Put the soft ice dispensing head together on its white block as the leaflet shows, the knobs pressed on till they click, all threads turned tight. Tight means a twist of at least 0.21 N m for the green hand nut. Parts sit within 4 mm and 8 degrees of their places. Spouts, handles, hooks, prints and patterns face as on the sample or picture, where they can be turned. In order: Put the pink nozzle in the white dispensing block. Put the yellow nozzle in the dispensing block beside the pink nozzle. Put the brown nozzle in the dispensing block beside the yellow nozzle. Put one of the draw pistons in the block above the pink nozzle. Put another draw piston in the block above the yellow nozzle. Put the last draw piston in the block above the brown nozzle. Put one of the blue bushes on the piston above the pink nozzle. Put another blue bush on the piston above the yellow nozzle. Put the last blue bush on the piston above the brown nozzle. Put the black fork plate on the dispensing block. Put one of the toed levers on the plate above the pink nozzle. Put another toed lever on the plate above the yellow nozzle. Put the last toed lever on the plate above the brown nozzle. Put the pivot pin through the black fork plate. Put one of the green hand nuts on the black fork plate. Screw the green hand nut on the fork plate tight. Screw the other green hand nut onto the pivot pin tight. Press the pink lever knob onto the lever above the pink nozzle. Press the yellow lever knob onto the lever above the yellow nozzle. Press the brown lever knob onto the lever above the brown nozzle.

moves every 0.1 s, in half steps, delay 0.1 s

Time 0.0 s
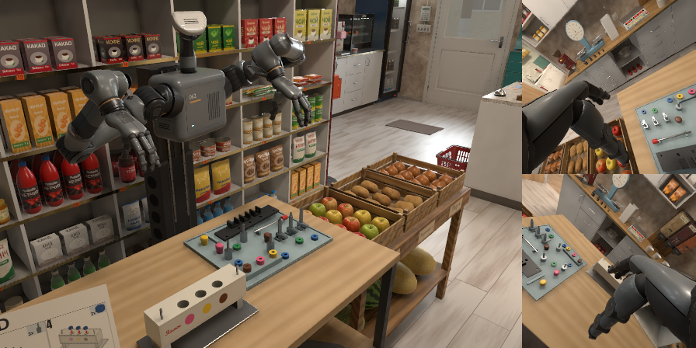C523 R418601510500600500581500442096t517487622i529606624m506607625r482607621e349612568 L522590575500600499418501558096t517513622i529394623m506393625r482393621e532553674

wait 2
Rr501490501
Rr504458495
Rr505437468
Rr503450449
Rr501479455
hold
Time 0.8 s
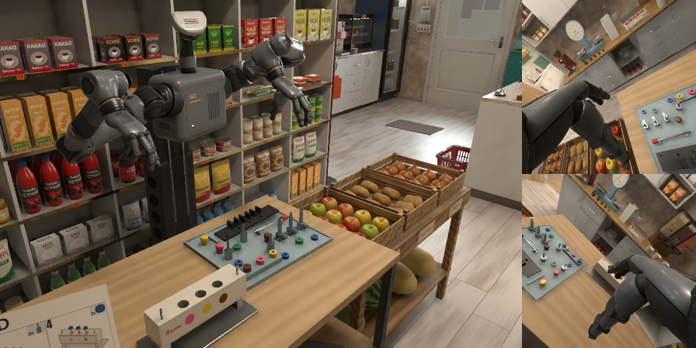C523 R418601510500600500581500442096t517487622i529606624m506607625r487540581e349612568 L522590575500600499418501558096t517513622i529394623m506393625r482393621e532553674

Rr500500492
hold
R500494500r500500499 L500494500
R500480500e500482500 L500480500e500482500
R500464500e500464500 L500464500e500464500
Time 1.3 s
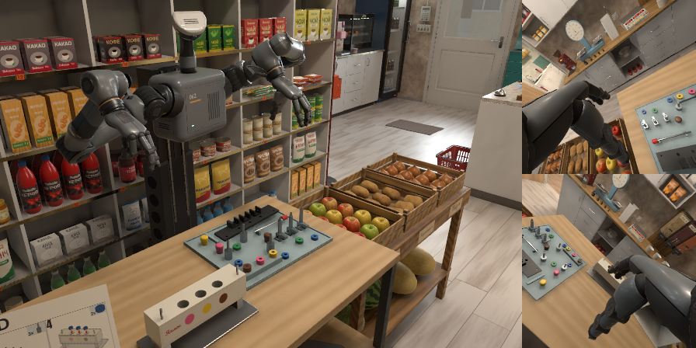C523 R418600510500600500581500442096t517487622i529606624m506607625r487540567e349611568 L523590575500600499418501558096t517513622i529394623m506393625r482393621e531551674

R500452502e500454498 L500452502e500454500
R500450502e500454498 L500450502e498454500
R500452502e500456498 L500452502e500456500
R500458500e500458500 L500460500e500458500
R500470500e499466506 L500470500e502462500
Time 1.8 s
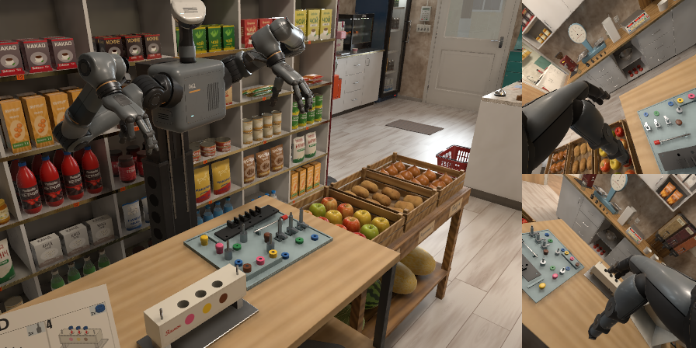C523 R418587510500600500581500442096t517487622i529606624m506607625r487540567e349598567 L522577575500600499418501558096t517513622i529394623m506393625r482393621e531539674

Re499482506 Le502478500
L500498500
hold
hold
hold
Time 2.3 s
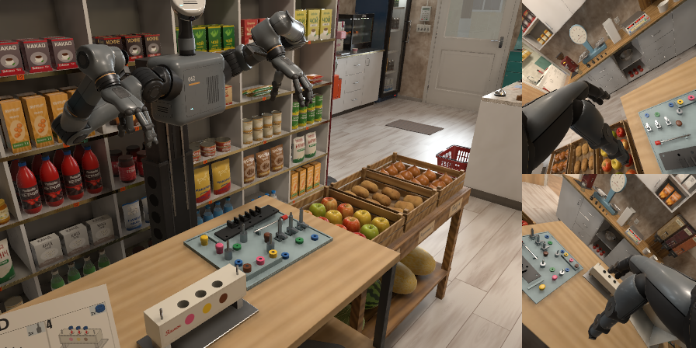C523 R418585510500600500581500442096t517487622i529606623m506607625r487540567e349596568 L522574575500600499418501558096t517513622i529394623m506393625r482393621e532536674

R500498500
B500500504
B500500510
B500500518
B500500526
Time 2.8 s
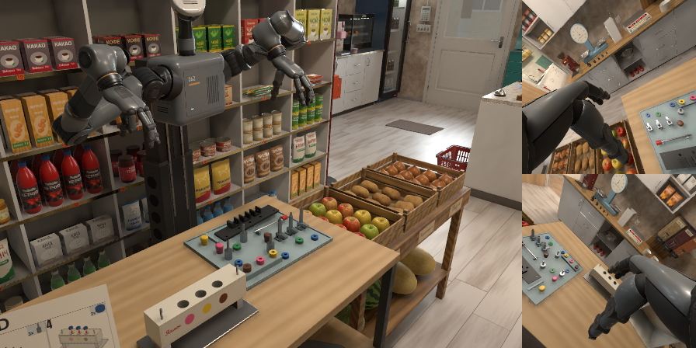C523 R421585509500600500583500444096t517487622i529606623m506607625r487540567e352596566 L524574577500600499417501556096t517513622i529394623m506393625r482393621e531536677

R504498503 L504500503 B500500533
R504498503 B500500539
B500500545
R502500500 B500500551
R502500500 L502500502 B500500557
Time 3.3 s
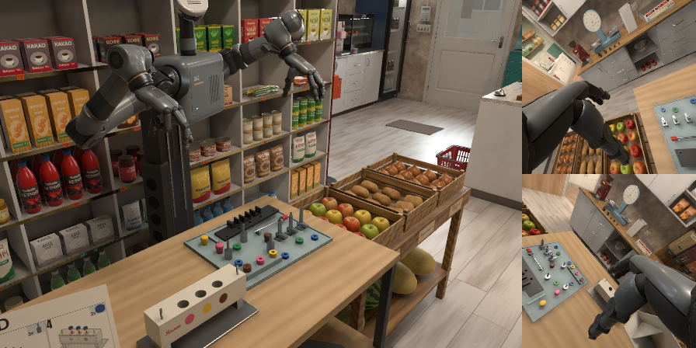C523 R446585512500600500590500457096t517487622i529606623m506607625r487540567e368596557 L537574594500600499409501542096t517513622i529394623m506393625r482393621e529536694

B500500562
B500500567
B500500571
L499498504 B500500575
B500500578
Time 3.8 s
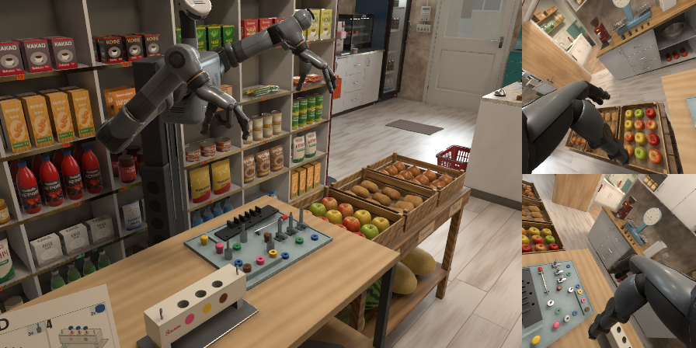C523 R484585523500600500598500481096t517487622i529606623m506607625r487540567e397596547 L552574627500600499402501518096t517513622i529394623m506393625r482393621e518536721

R502498502 B500500581
B500500584
R500500502 B500500585
B500500585
B500500586
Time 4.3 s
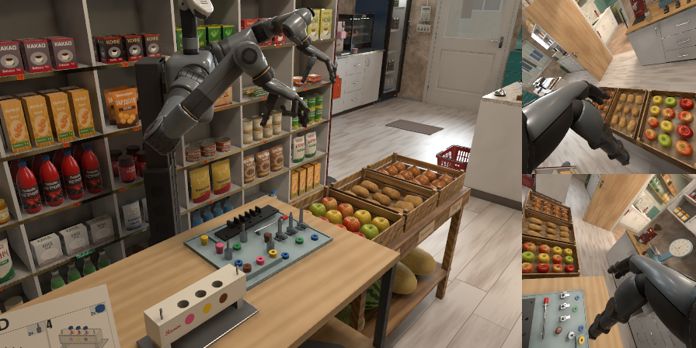C523 R525585550500600500599500512096t517487622i529606623m506607625r487540567e435596546 L558574669501600500401500487096t517513622i529394623m506393625r482393621e497536748

B500500586
B500500584
B500500583
B500500580
B500500577
